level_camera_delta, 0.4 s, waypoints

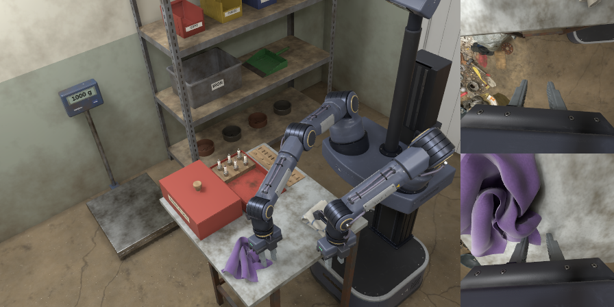R 14 1287 916, 8 98 -19, 81 5 58, 33. L 217 1179 817, 0 100 0, 90 0 43, 36. Base. Camera 1301, -6 65 76, 100 9 0

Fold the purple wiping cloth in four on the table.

R499503499500500501468 L500500500 B500500500
